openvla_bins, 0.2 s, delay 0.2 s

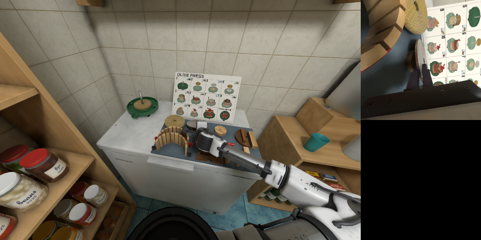R 105 42 696, 2 -19 98, 0 -98 -19, 9. Base. Head -8 41. Camera 548, 0 -76 -65

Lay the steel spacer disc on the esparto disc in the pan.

128 128 128 128 128 128 1 128 128 128 128 128
